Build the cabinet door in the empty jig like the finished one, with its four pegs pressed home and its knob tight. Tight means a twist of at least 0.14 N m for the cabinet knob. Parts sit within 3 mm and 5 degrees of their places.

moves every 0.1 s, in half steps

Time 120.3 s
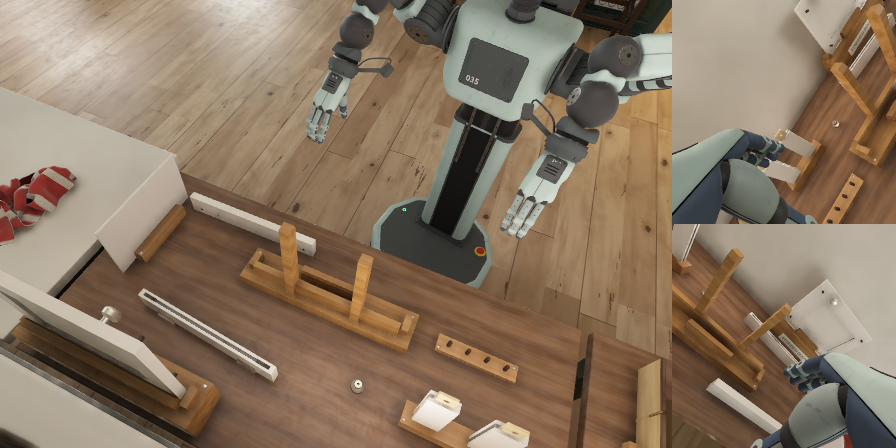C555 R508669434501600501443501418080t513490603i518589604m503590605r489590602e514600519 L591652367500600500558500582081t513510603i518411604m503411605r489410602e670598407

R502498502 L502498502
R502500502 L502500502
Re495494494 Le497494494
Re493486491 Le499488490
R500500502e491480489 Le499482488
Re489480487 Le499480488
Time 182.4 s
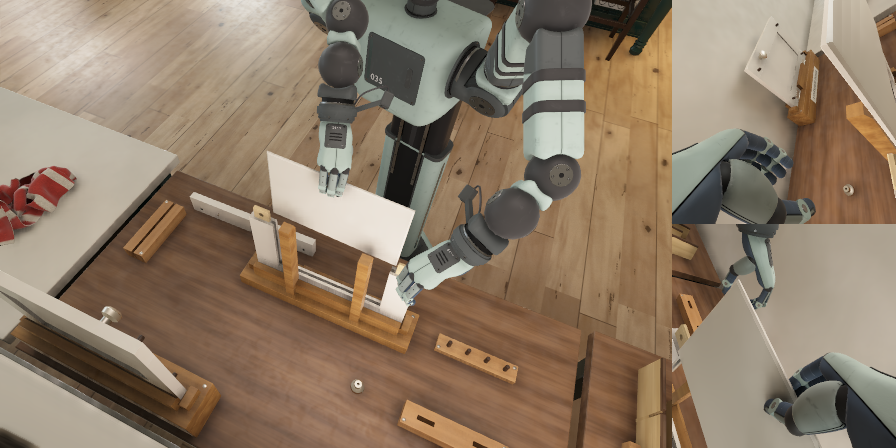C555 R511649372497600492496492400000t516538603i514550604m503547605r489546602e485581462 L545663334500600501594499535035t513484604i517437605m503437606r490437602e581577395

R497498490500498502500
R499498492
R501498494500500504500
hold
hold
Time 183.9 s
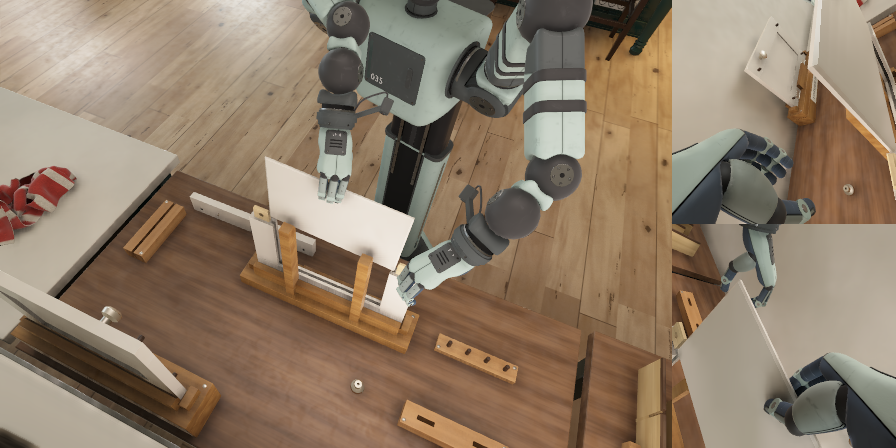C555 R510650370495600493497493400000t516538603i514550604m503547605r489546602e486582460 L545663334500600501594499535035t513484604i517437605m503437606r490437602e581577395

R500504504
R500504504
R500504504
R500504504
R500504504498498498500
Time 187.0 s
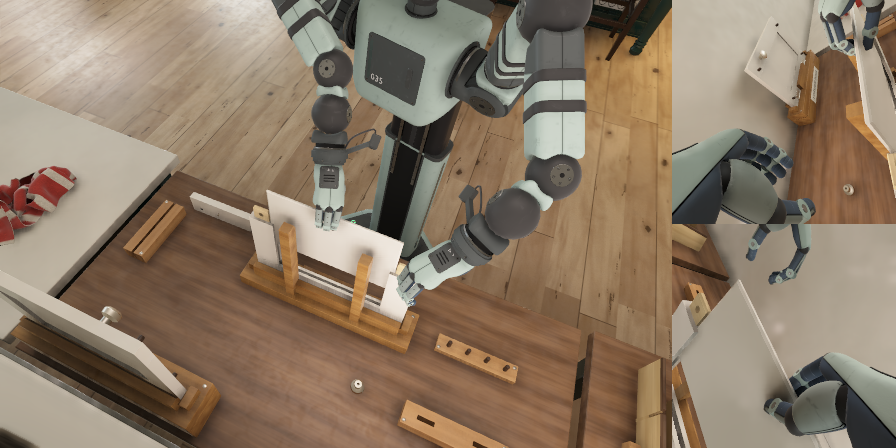C555 R509673370499600491498491400000t516538603i514550604m503547605r489546602e480591453 L545663334500600501594499535035t513484604i517437605m503437606r490437602e581577395

R500570504
R498570504
R500564504
R500554504
R500536504
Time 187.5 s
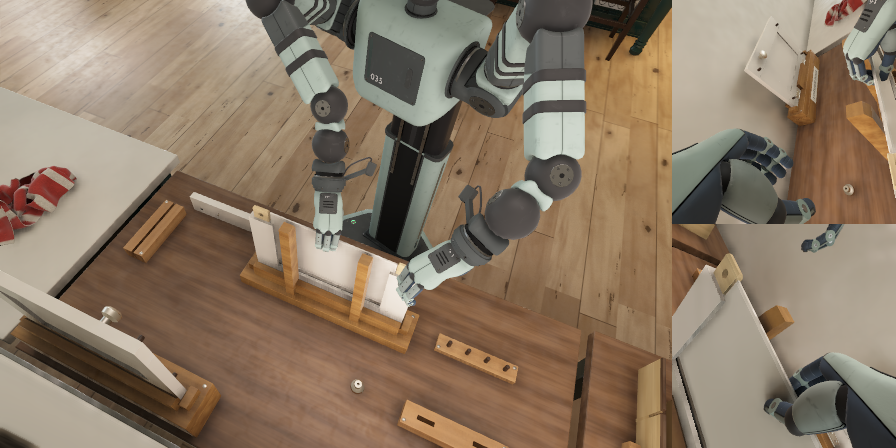C555 R510690370499600491498491400000t516538603i514550604m503547605r489546602e479602446 L545663334500600502594499535035t513484604i517437605m503437606r490437602e581577395

R500520504
R500512504
R498510504
hold
R500500502
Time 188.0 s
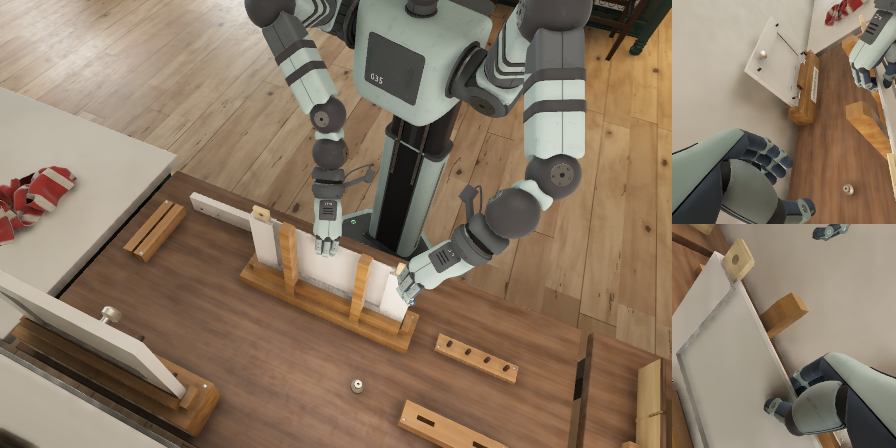C555 R510695371499600491498491400000t516538603i514550604m503547605r489546602e479604444 L545663334500600501594499535035t513484604i517437605m503437606r490437602e581577395

hold
R500500504
Rt501520489i502484494m501499501
Rt500507497i501495498m500499500
Rt500499500i499500500m500500499
Ri499500500m500500499r500501500
Rt500499500m500501500r500502500
Ri500500499m500501500
Rt500498500i500502500m500503500r500504500
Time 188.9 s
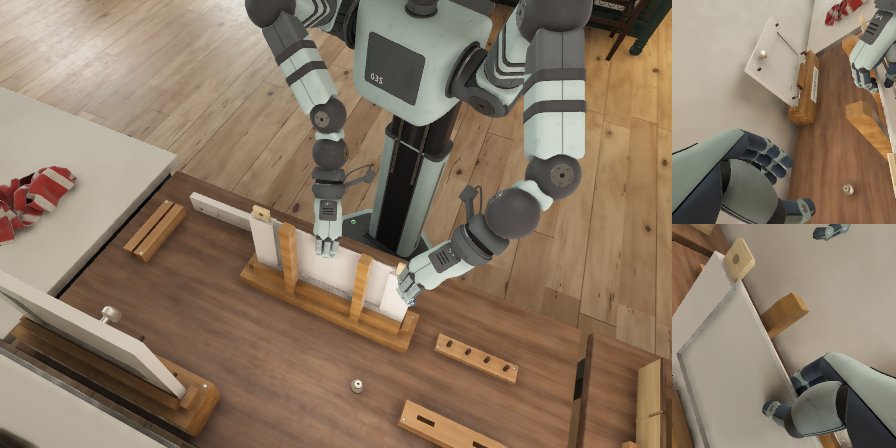C555 R510695371499600491498491400003t516535603i514553604m503549605r489548602e479604444 L545663334500600501594499535035t513484604i517437605m503437606r490437602e581577395

R500488502t499490501i501508500m500508500r500509500
R500474502t497483501i501514500m500510500r500510500
R498460504t497486501i502510501r500509500
R498454504i503504501m501504500
R500458504i502499500
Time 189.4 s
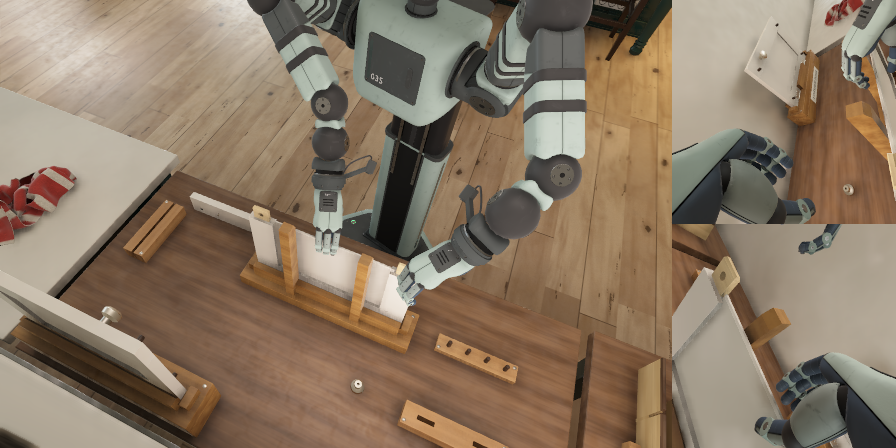C555 R510687371499600491498491400029t513520604i517565605m503559605r489560602e479600447 L545663334500600501594499535035t513484604i517437605m503437606r490437602e581577395

R500468504t499499500i502497500
R500482502i501497500
Ri500497500
Ri500497500
hold
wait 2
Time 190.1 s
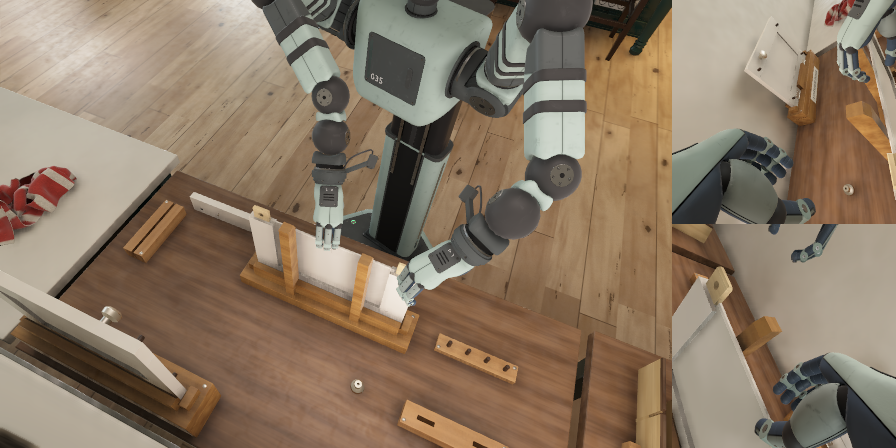C555 R510684370499600491498491400028t513519604i518560605m504559605r489560602e479597448 L545663334500600502594499535035t513484604i517437605m503437606r490437602e581577395

Rt500496500i500503500m500504500r500504500
R498498504t500493500i500507500m500507500r500507500
Rt500490500i500510500m500510500r500510500
Rt500489500i500511500m500511500r500511500
Rt500488500i500511500m500511500r500511500
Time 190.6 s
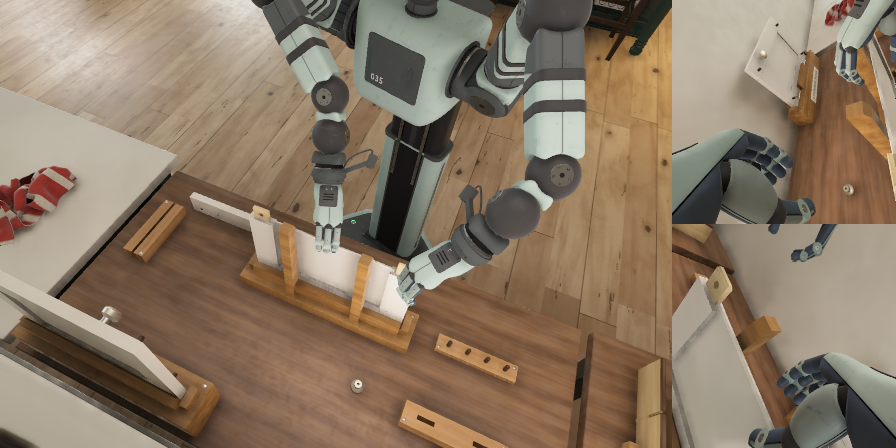C555 R509684371499600491498491400050t513508604i518571605m504571605r489572602e479597448 L545663334500600501594499535035t513484604i517437605m503437606r490437602e581577395

Rt500488500i500511500m500511500r500511500
Rt500488500i500511500m500511500r500511500
Rt500489499i500510500m500511500r500509500
Rt500491499i500508499m500510500r500509500
Ri500505499
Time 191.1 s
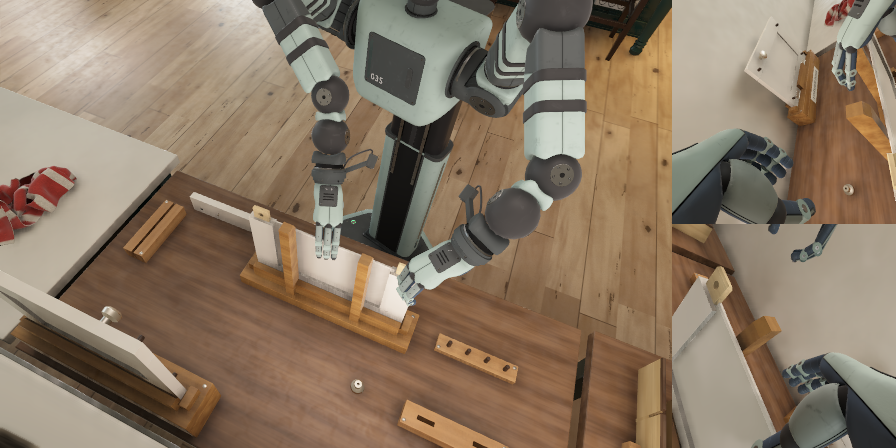C555 R509684371499600491498491400080t513491604i518587605m503588605r489588602e479597448 L545663334500600501594499535035t513484604i517437605m503437606r490437602e581577395

R499496510t500505501i500496501m500495500r500496500
R493490527502502498500t500510501i500491501m500490500r500490500
R483484548506504497500t500513501i500488501m500489500r500489500
R472480576509506495500t500512500i500490500m500490500r500490500
R462488595511508495500t500511500i500491500m500490500r500490500e452478556
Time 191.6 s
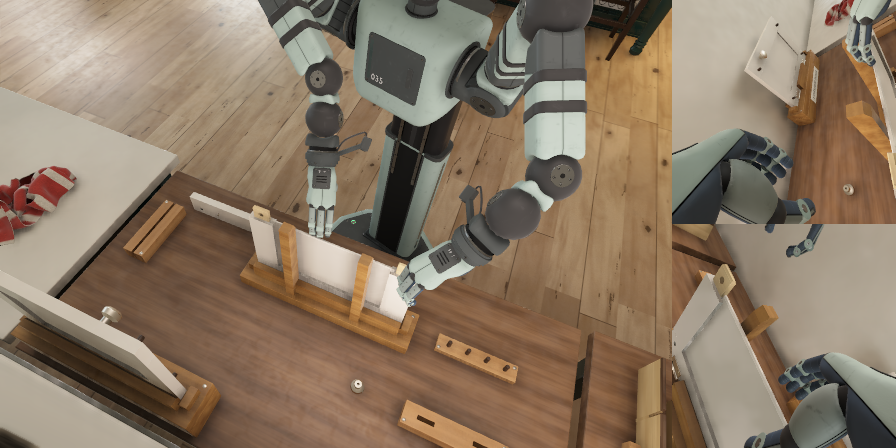C555 R505681382502600496494496400057t513505605i518574606m504575605r489575602e475593455 L545663334500600502594499535035t513484604i517437605m503437606r490437602e581577395

R451512602513508494500t500509500i500491500m500489500r500489500
R440542595514508496500t500505500i500493500m500495500r500495500
R434572576510510497500t500504500i500498500m500496500r500496500
R432590560508510499500t500501500i500499500
R429598550504508500500t501514498i500492499m500494499
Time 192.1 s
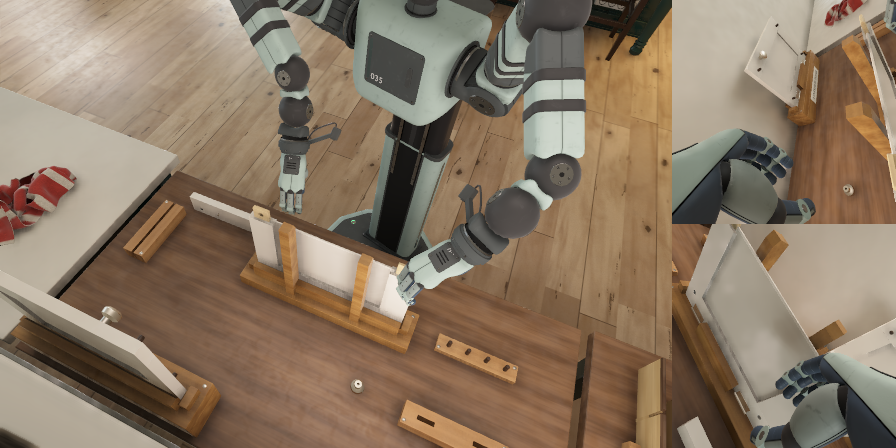C555 R489697403505600504486505401041t513513605i518567606m504566606r489567602e460597465 L545663334500600501594499535035t513484604i517437605m503437606r490437602e581577394

R424598545502508500500t500501500i500498500m500499500
R421594545500508502500e437578529
R417586548500510502500i500503500
R411580552498512502500
R411572552496512504500
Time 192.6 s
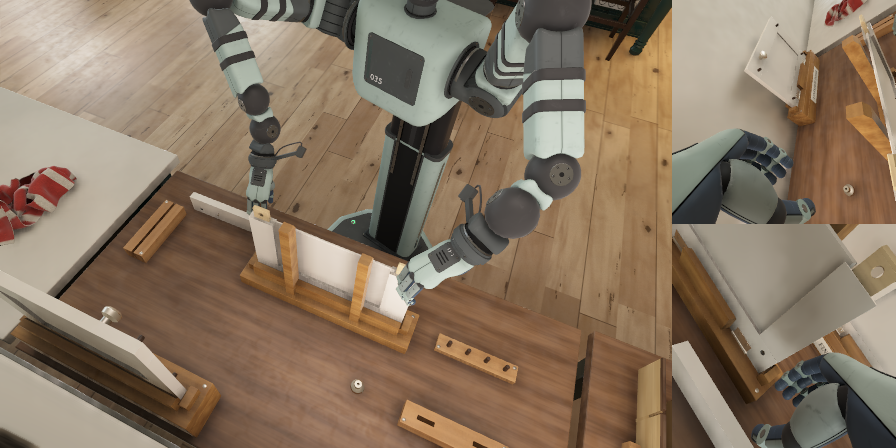C555 R467721416504600504477505403039t513514605i518565606m504566605r489566602e444616474 L545663334500600501594499535035t513484604i517437605m503437606r490437602e581577395

R419566551494516505500t500499500
R438558543492516505500
R466548524494510505500
R489536509496506502500
hold
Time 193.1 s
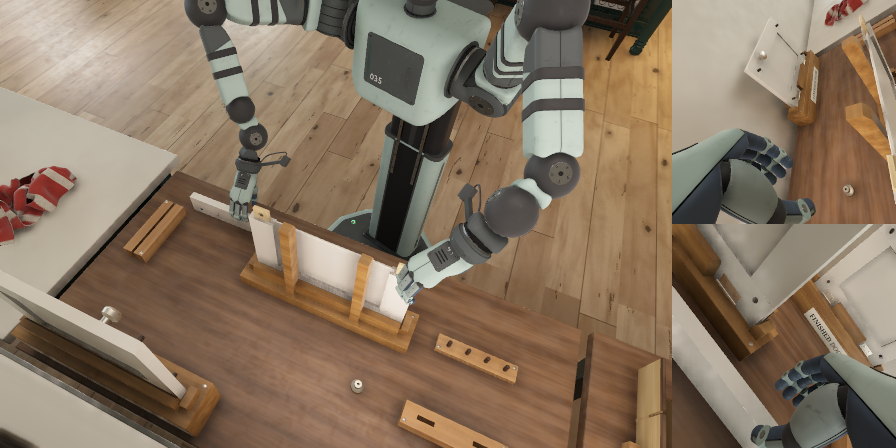C555 R456734423501600499467500406040t513513605i518566606m504566605r489566602e438628482 L545663334500600501594499535035t513484604i517437605m503437606r490437602e581577395

hold
R502498500
hold
R502502502t500503500i500497500m500497500r500497500
R502512500t500505500i500495500m500495500r500495500
R504520498t500505500i500495500m500495500r500495500e501522490
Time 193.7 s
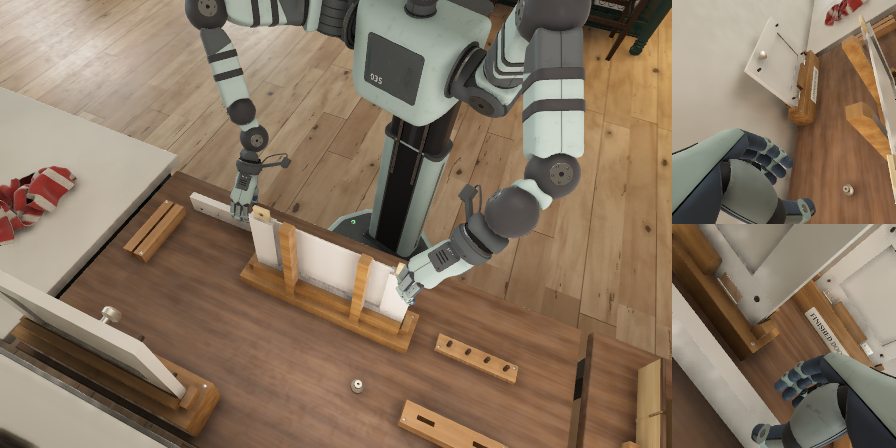C555 R456735423501600499467500406035t513515605i518563606m504563605r489564602e438629482 L545663334500600501594499535035t513484604i517437605m503437606r490437602e581577395

R504526498502498500500t500505500i500494500m500495500r500494500e501524490
R502526500t500505500i500494500m500495500r500494500
R502524502t500505500i500494500m500495500r500494500
R502522502t500505500i500494500m500494500r500494500
R500518502t500505500i500494500m500494500r500494500
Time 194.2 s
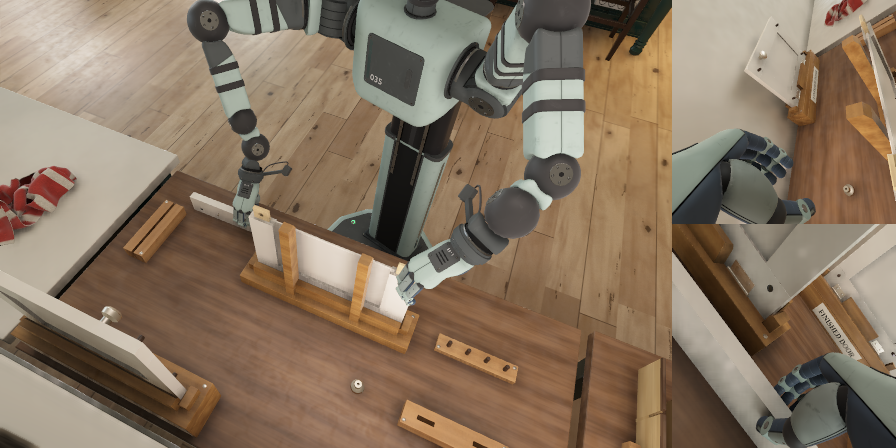C555 R457742422501600500468501405020t513522605i518554606m504555606r489555602e439635479 L545663334500600501594499535035t513484604i517437605m503437606r490437602e581577395

R500514502t500503500i500494500m500494500r500494500
Rt500500499i500499500m500494500r500494500
Rt501515495i499491497m500496498r500495500
Rt503533486i499482492m500493496r501495498
Rt506545474i499474487m500489493r501492497
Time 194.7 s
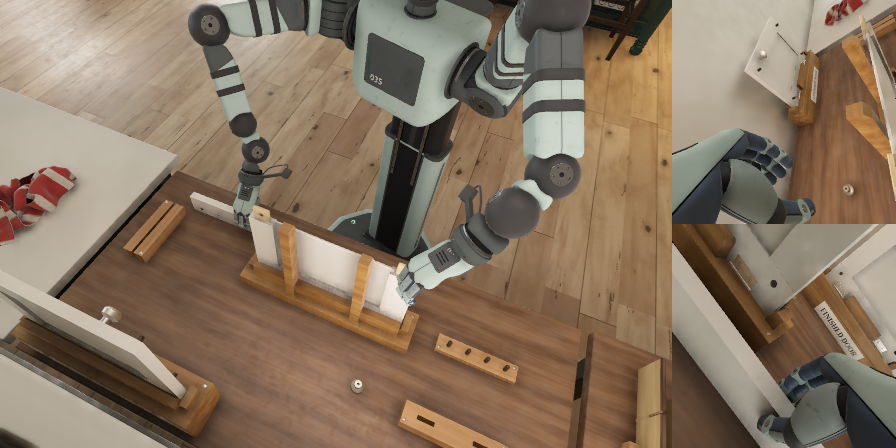C555 R457744422501600500468501405015t513524604i517551606m503551605r489549603e439637479 L545663334500600501594499535035t513484604i517437605m503437606r490437602e581577395

Rt506544474m501488494
Rt506543473i499474486r501492497
Rm501488494
hold
hold
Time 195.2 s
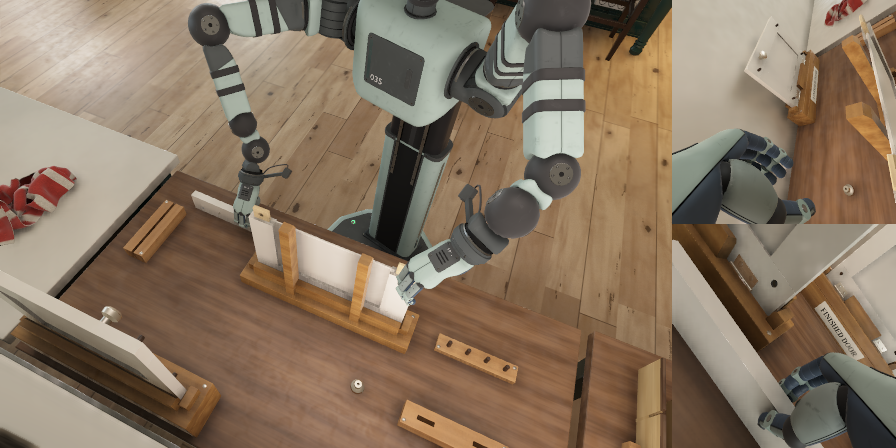C555 R457744422501600500468501405013t514525604i517551606m504551605r489549603e439637479 L545663334500600501594499535035t513484604i517437605m503437606r490437602e581577395

hold
R502500500
R502500498
hold
hold
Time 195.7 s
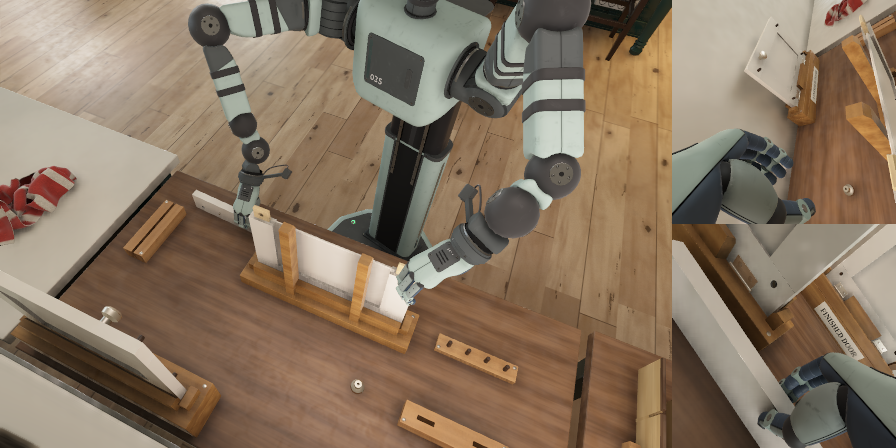C555 R457744422501600500468500405013t514525604i517552606m504550605r489549603e439637478 L545663334500600501594499535035t513484604i517437605m503437606r490437602e581577395

hold
R500482502t504542474i499473486r501492496
R500464502500498500500
R502452498500484502500
R503446494500466502500
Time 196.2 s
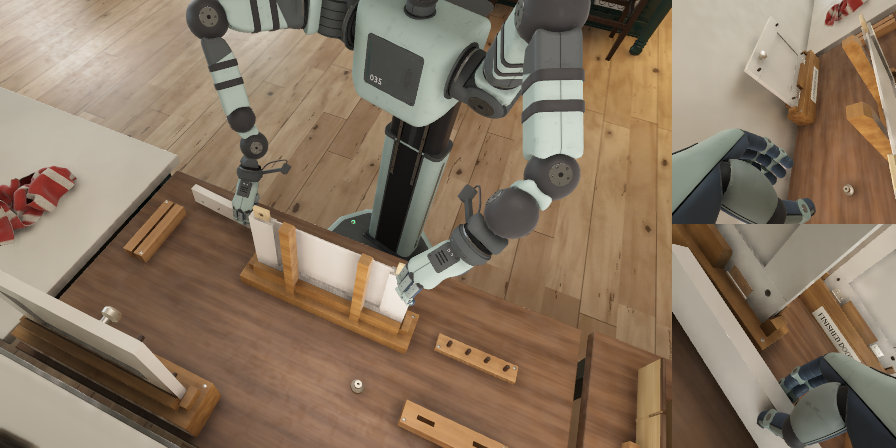C555 R457738422501600500473501404013t515525604i518552606m504550605r489547602e439632480 L545663334500600501594499535035t513484604i517437605m503437606r490437602e581577395

R504426481500450502500
R507406469502440502500
R507390459502434502500e517424506
R509384455502434502500t502542474r501494497
R509380457502436500500
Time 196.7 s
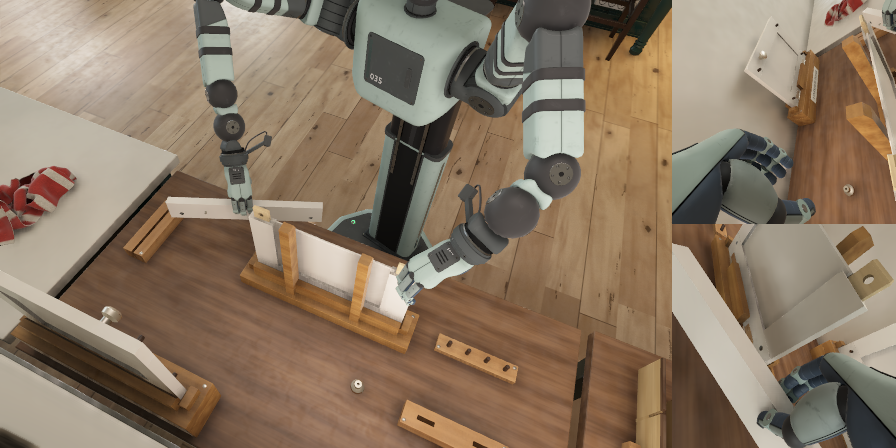C555 R458714413499600501526501403013t515525604i518552606m504550605r489548602e442613483 L545663334500600501594499535035t513484604i517437605m503437606r490437602e581577395

R510378461504436500500
R510378467502436500500
R513378474502436498500
R514376482502434498500
R517376488502434498500
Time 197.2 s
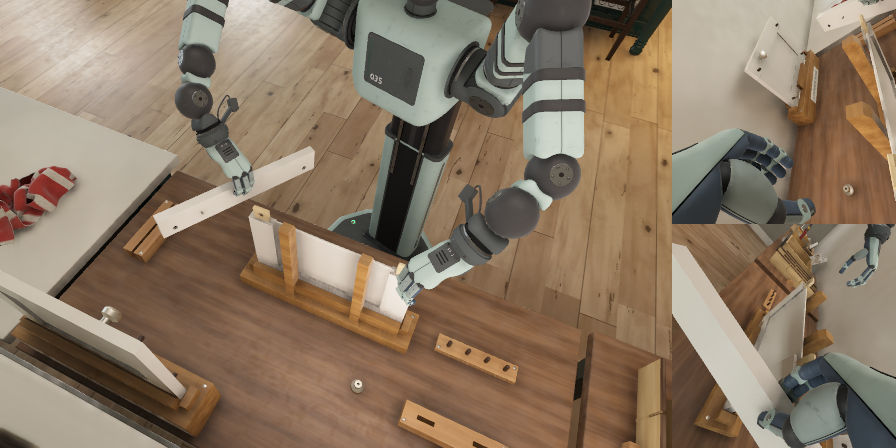C555 R460682404498600502576502435013t515525604i518552606m504550605r489548602e451598479 L545663334500600501594499535035t513484604i517437605m503437606r490437602e581577395

R520376496500434498500
R524376499500434498500
R523388504500440498500t501542474
R521404504502448498500
R517430504502462498500
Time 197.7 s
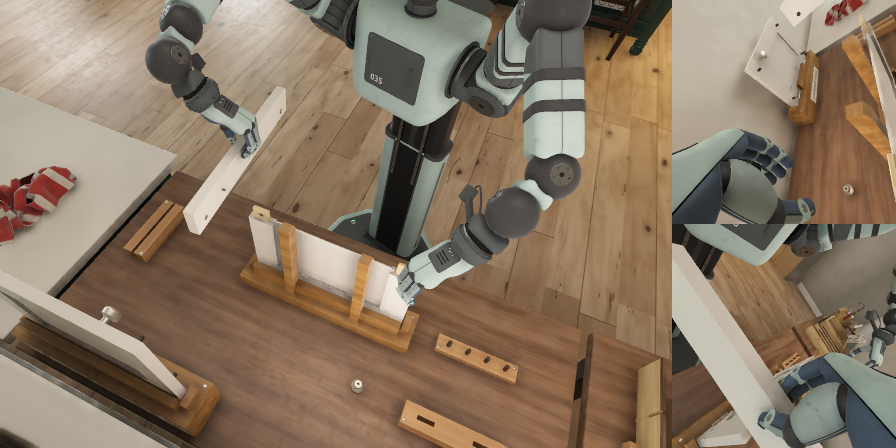C555 R465652403499600501599501486013t514525604i518552606m504550605r489548602e460591474 L545663334500600501594499535035t513484604i517437605m503437606r490437602e581577395

R510456503500476498500
R504478504500488498500
hold
hold
hold
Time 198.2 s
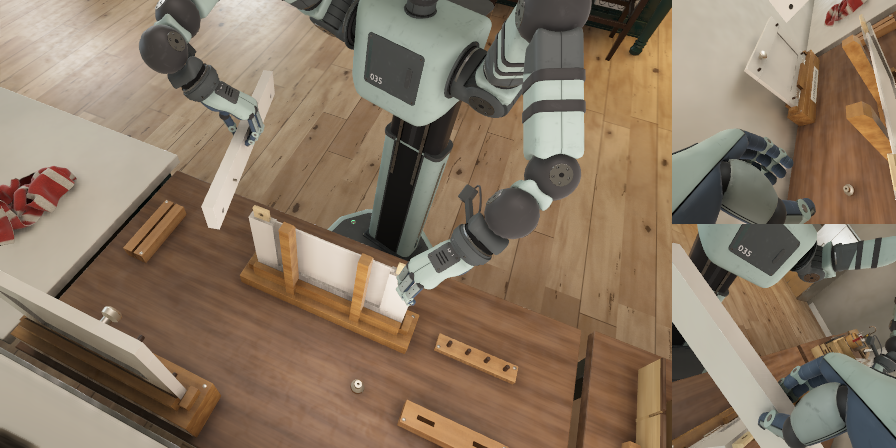C555 R466646402500600501600500497013t513525604i518552606m504550605r489549602e461591472 L545663334500600501594499535035t513484604i517437605m503437606r490437602e581577395

hold
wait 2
R503500506
hold
hold
R500496504
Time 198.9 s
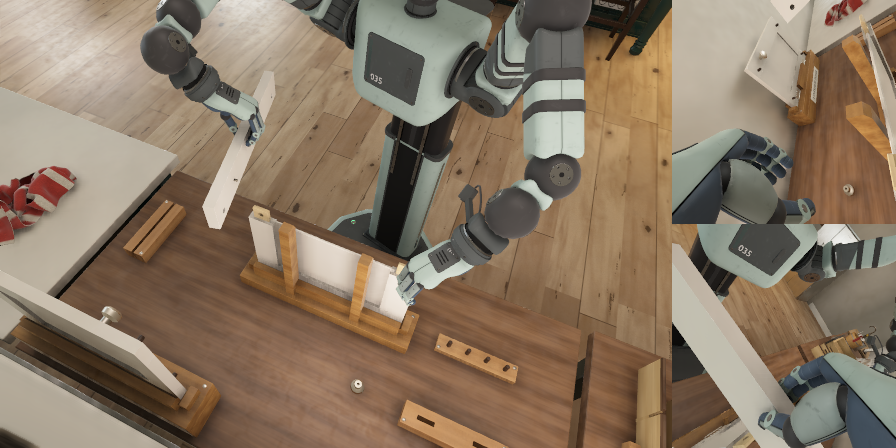C555 R466647403500600501600500497013t513525604i518552606m504550605r489549602e461591472 L545663334500600501594499535035t513484604i517437605m503437606r490437602e581577395

hold
B500499504
B500496514
B500492528
B500489542
B500485555
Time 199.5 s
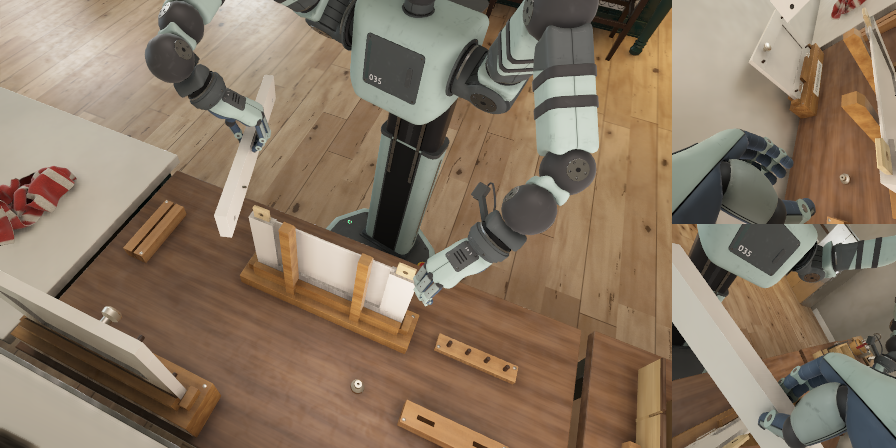C555 R469647399500600501600500502013t513525604i518552606m504550605r489549602e460591466 L552663334500600502592499540035t513484604i517437605m503437606r490437602e586577398

B500482564
B500480571
Rt501542475 B500480574
B501480574
B501481571
